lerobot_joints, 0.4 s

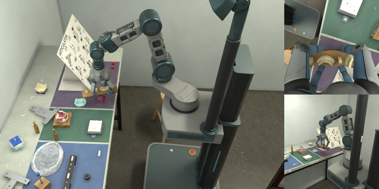R joints 37 -51 8 117 0 55 37, 513 -24 102, 0 0 -100, 92 -40 0, 72, tips 0 -47 156, 46 0 157, 0 45 157, -44 0 157. Torso joints 584. Base. Camera 191 1115 1221, 6 -71 -70, -99 -10 2
{"j1.pos": 37.4, "j2.pos": -51.1, "j3.pos": 8.5, "j4.pos": 116.7, "j5.pos": 0.2, "j6.pos": 54.7, "j7.pos": 37.1, "grip.pos": 45, "thumb_x.pos": 0.0, "thumb_y.pos": -46.7, "thumb_z.pos": 156.5, "index_x.pos": 46.4, "index_y.pos": 0.0, "index_z.pos": 157.2, "middle_x.pos": 0.0, "middle_y.pos": 44.6, "middle_z.pos": 157.2, "ring_x.pos": -44.4, "ring_y.pos": 0.0, "ring_z.pos": 156.9, "t1.pos": 583.8, "forward.pos": 0.0, "left.pos": 0.0, "turn_left.pos": 0.0}

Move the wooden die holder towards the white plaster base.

{"j1.pos": 46.3, "j2.pos": -53.2, "j3.pos": 7.3, "j4.pos": 120.4, "j5.pos": -0.2, "j6.pos": 52.3, "j7.pos": 4.7, "grip.pos": 36, "thumb_x.pos": 0.0, "thumb_y.pos": -27.5, "thumb_z.pos": 151.3, "index_x.pos": 11.5, "index_y.pos": 3.0, "index_z.pos": 144.2, "middle_x.pos": 0.0, "middle_y.pos": 10.9, "middle_z.pos": 144.6, "ring_x.pos": -12.4, "ring_y.pos": 3.0, "ring_z.pos": 145.9, "t1.pos": 583.8, "forward.pos": -0.2, "left.pos": 0.0, "turn_left.pos": 0.0}
